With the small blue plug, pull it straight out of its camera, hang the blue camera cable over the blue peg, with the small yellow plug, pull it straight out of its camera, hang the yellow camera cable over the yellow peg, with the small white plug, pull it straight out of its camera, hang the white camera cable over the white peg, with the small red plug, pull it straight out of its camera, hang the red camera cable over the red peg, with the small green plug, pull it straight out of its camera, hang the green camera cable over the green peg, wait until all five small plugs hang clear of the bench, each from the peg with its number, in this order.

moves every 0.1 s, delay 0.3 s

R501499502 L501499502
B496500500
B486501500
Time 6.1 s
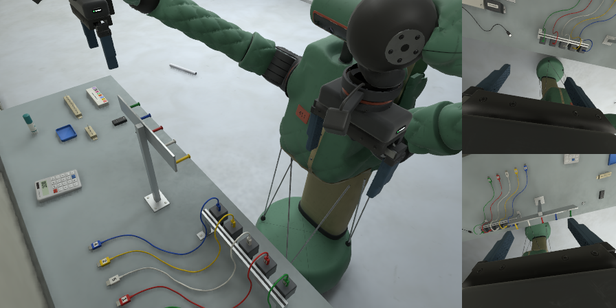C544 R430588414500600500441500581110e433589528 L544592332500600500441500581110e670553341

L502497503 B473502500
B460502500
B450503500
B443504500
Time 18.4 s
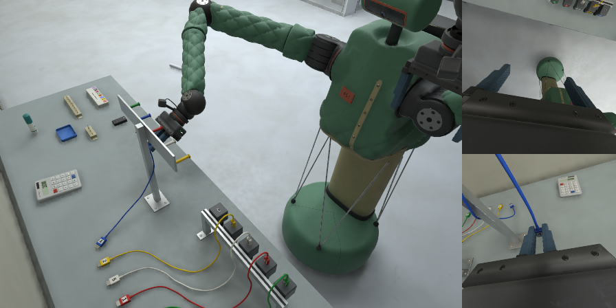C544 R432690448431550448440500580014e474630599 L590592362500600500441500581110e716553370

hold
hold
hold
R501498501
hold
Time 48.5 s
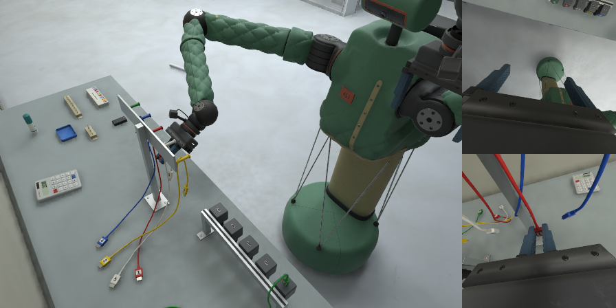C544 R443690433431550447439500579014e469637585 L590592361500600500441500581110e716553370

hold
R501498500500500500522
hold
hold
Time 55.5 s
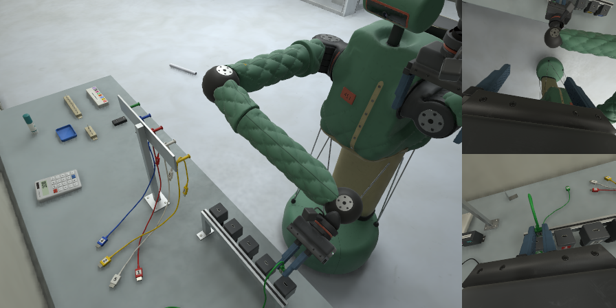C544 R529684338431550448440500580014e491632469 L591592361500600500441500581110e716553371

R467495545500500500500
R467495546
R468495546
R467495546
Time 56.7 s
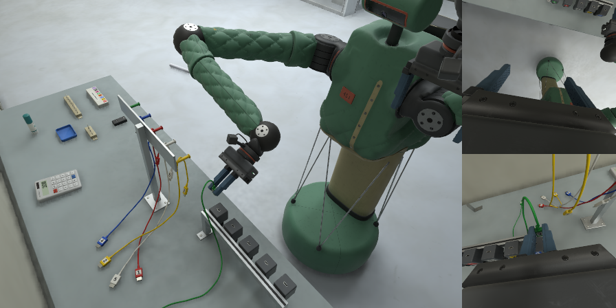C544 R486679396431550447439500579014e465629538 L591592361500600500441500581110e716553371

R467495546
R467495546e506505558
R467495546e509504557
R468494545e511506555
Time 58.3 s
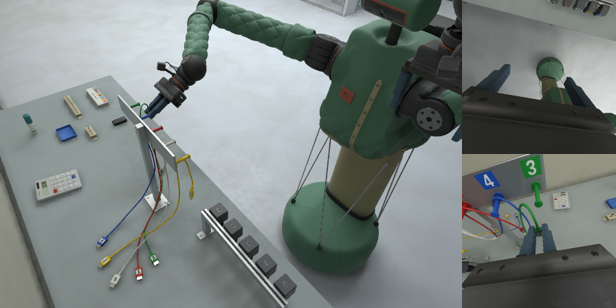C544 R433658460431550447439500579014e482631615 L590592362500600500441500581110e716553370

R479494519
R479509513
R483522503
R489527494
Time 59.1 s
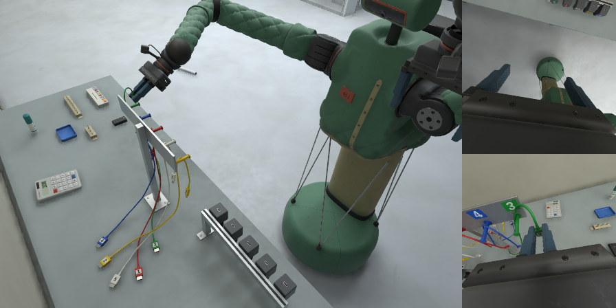C544 R420656466431550447439500579014e483634618 L590592362500600500441500581110e716553370

R502548497e493516491
R502546497e493513490
R502537497
R502526498
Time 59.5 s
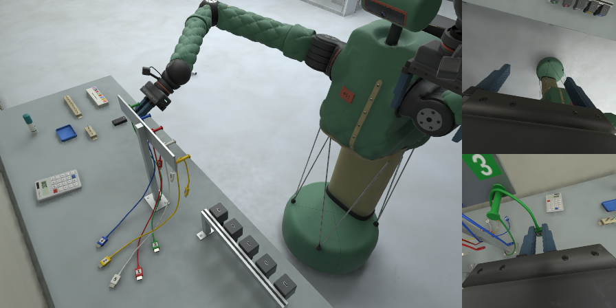C544 R420675464431550447439500579014e481639616 L590592362500600500441500581110e716553370

R502512499
R502502500
hold
hold
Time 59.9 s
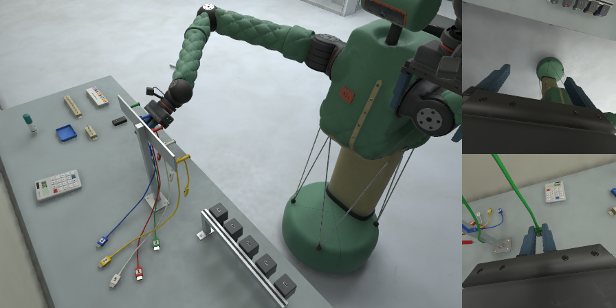C544 R420690463431550447439500579014e480643615 L590592362500600500441500581110e716553370

hold
hold
R501499499
R502499498
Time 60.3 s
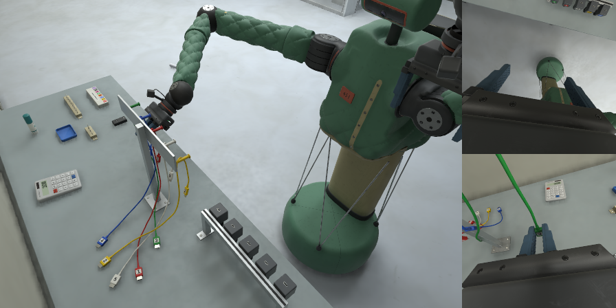C544 R420690463431550447439500579014e480643615 L590592362500600500441500581110e716553370

hold
hold
hold
hold
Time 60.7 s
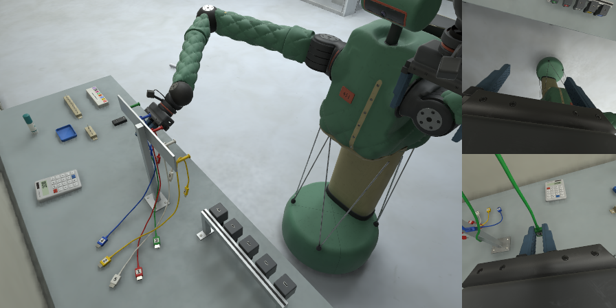C544 R420691462431550447439500579014e480643614 L590592362500600500441500581110e716553370

hold
R501498500500500500522
hold
hold
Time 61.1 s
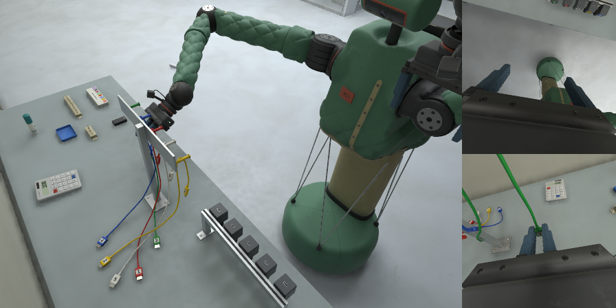C544 R420691462431550447439500579014e480643614 L590592362500600500441500581110e716553370

hold
R503498501
R511495507
R520492515
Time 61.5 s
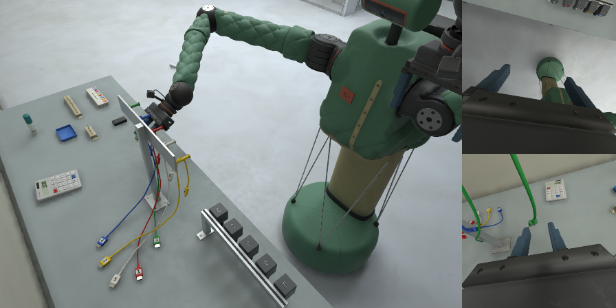C544 R420691462431550447439500579036e480643614 L590592362500600500441500581110e716553370

R531489524
R538488529
R541487531500499500500e521503530
R540488530e522502530
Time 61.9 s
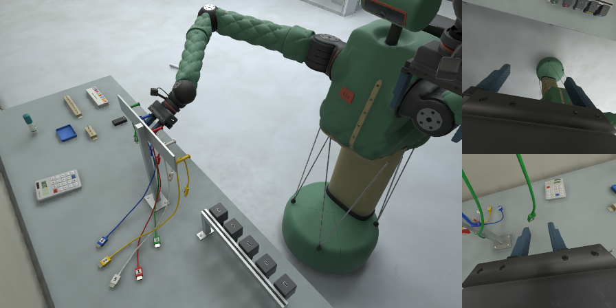C544 R426689467431550447439500580036e484644622 L590592362500600500441500581110e716553370

R531490523
R522493515
R513495508
hold
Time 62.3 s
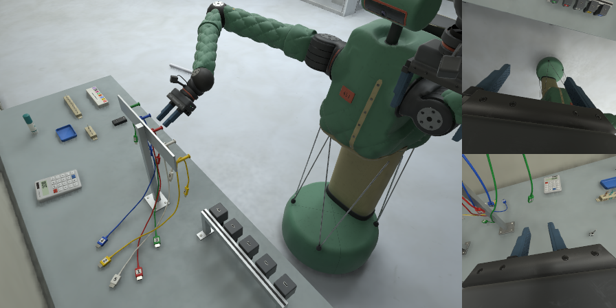C544 R442684480432550447439500579036e493646635 L590592362500600500441500581110e716553370

hold
hold
hold
hold
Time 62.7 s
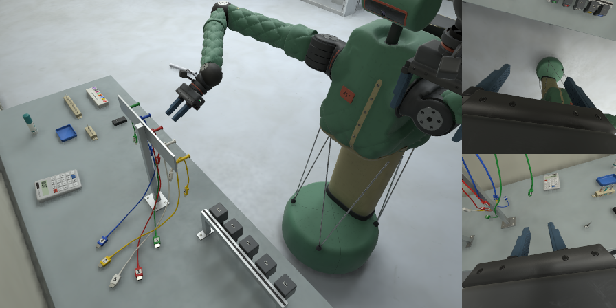C544 R447683483432550447439500579036e495646637 L590592362500600500441500581110e716553370

hold
hold
hold
hold
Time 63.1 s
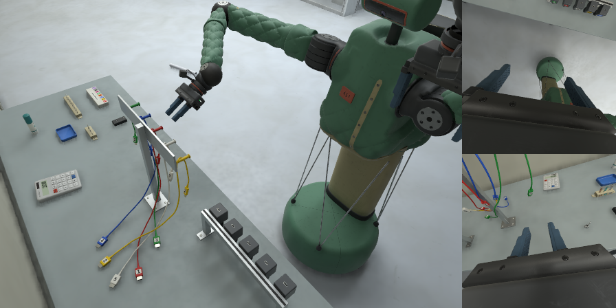C544 R447683483432550447439500579036e496646637 L590592362500600500441500581110e716553370

hold
hold
hold
hold
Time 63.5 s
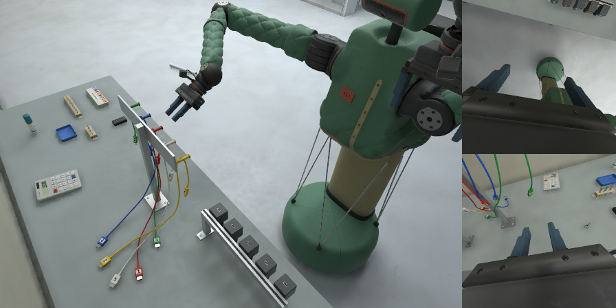C544 R446683483432550447439500579036e496646637 L590592362500600500441500581110e716553370

hold
hold
hold
hold
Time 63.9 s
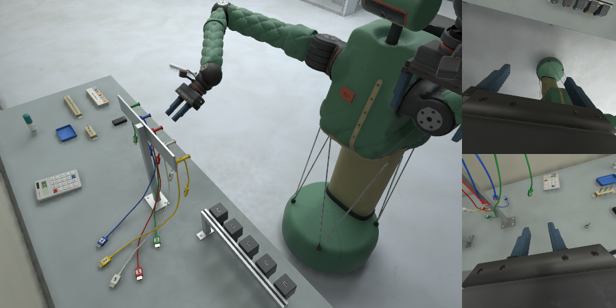C544 R447683483432550447439500579036e496646637 L590592362500600500441500581110e716553370

done
